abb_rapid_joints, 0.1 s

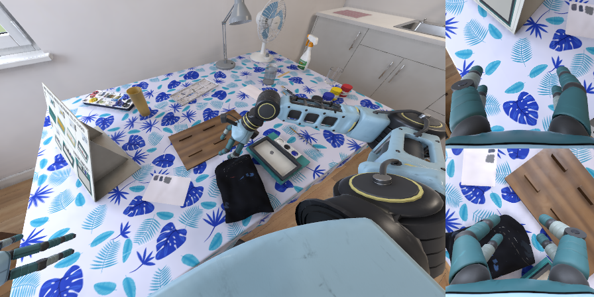R joints 51 77 -57 126 88 -61 74, 432 -201 124, 25 44 -86, 87 -50 0, 60, tips 19 -38 131, 19 38 131, -19 37 131, -19 -38 131. L joints -1 146 -43 140 45 8 151, 351 361 122, 46 -21 -86, -42 -91 0, 112, tips 19 66 131, 19 -66 131, -19 -66 131, -19 66 131. Torso joints 623. Base. Head -26 52. Camera 119 -33 566, 55 -27 -79, -44 -90 0
T_ROB_R: MoveAbsJ [50.8,77.1,-57.4,125.9,87.8,-60.7,74.3], vmax, fine, tool0;
T_ROB_R: g_MoveTo 59.8;
T_ROB_R: Set_thumb [18.9,-38.2,130.8];
T_ROB_R: Set_index [18.6,37.8,131.0];
T_ROB_R: Set_middle [-18.6,37.5,130.8];
T_ROB_R: Set_ring [-18.6,-38.3,131.1];
T_ROB_L: MoveAbsJ [-1.3,146.1,-42.8,140.1,44.7,8.5,150.6], vmax, fine, tool0;
T_ROB_L: g_MoveTo 111.7;
T_ROB_L: Set_thumb [18.6,66.1,131.0];
T_ROB_L: Set_index [18.6,-66.1,131.0];
T_ROB_L: Set_middle [-18.6,-66.1,131.0];
T_ROB_L: Set_ring [-18.6,66.1,131.0];
Set_torso [622.8];
Set_base [0.0,0.0,0.0];
Set_head [-26.0,52.1];

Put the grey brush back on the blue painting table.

Stop;
